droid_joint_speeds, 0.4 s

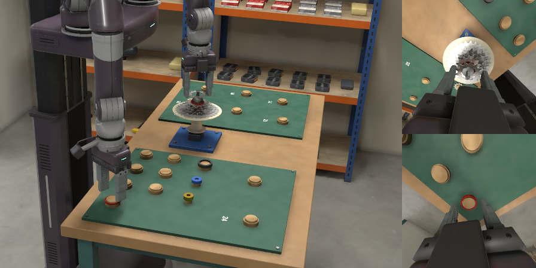R joints 52 65 12 101 -2 1 -116, 275 -468 40, 0 0 -100, 91 -42 0, 57. L joints -37 28 40 95 0 17 -18, 342 -25 159, 1 0 -100, -83 -56 0, 59. Torso joints 909. Base. Camera 863 -1600 793, -28 86 -42, 95 32 4

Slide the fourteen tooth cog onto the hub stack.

[-0.01, -0.02, 0.03, -0.01, 0.06, 0.00, -0.05, 0.39, 0.01, 0.00, 0.00, 0.00, 0.00, 0.00, -0.01, 0.49, 0.000, 0.000, 0.000, 0.000]
